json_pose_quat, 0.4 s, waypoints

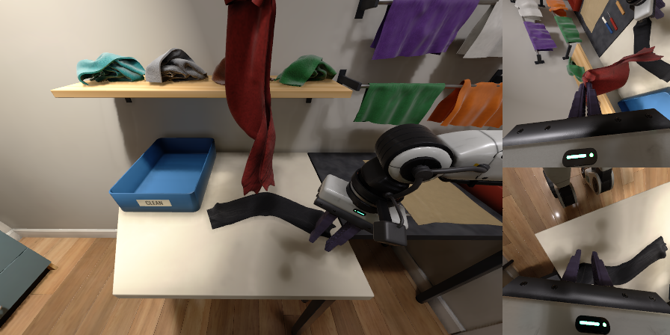R 361 -164 80, 9 15 -98, 47 86 18, 26. L 463 10 512, 69 -45 -57, -48 32 -82, 5. Base. Head 0 38. Camera 156 0 452, 79 0 -61, 0 -100 0
{"right": {"position": [0.361, -0.164, 0.080], "rotation": [0.024, 0.248, 0.965, 0.085], "gripper": 0.026}, "left": {"position": [0.463, 0.010, 0.512], "rotation": [0.221, -0.421, 0.781, -0.405], "gripper": 0.005}, "base": [0.000, 0.000, 0.000], "head": [-0.002, 0.659]}

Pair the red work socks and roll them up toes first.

{"right": {"position": [0.361, -0.165, 0.079]}, "left": {"position": [0.476, 0.004, 0.576], "rotation": [0.247, -0.435, 0.755, -0.425], "gripper": 0.003}}
